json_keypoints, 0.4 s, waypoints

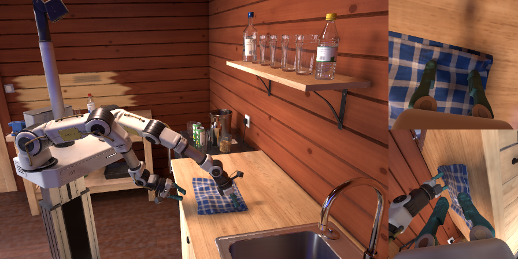R 460 205 998, 70 52 -49, -39 -30 -87, 16. L 632 391 930, 36 29 -88, 63 -78 0, 54. Camera 1156 -663 1678, -55 77 -32, 82 57 -3
{"right": {"points": [376.4, 142.7, 1057.7, 467.0, 210.7, 1014.1, 452.7, 199.9, 982.6]}, "left": {"points": [588.6, 355.9, 1035.6, 655.5, 362.5, 929.6, 608.9, 419.9, 929.5]}}

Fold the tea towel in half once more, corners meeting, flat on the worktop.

{"right": {"points": [376.5, 142.6, 1057.4, 467.2, 210.6, 1014.0, 452.9, 199.9, 982.6]}, "left": {"points": [593.3, 349.8, 1034.1, 660.2, 356.3, 928.0, 613.2, 413.9, 927.9]}}
